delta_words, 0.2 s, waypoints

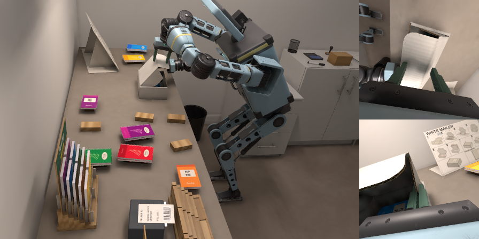R -70 772 1791, -99 12 -8, -7 6 100, 2. L -35 682 1677, -16 98 11, -98 -14 -16, 61. Base. Camera 882, 6 53 84, 99 -10 0

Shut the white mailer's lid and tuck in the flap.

R right 0 tipaway 0 close 2 L left 13 down 20 near 3 tipaway 0 close 1 B500500500
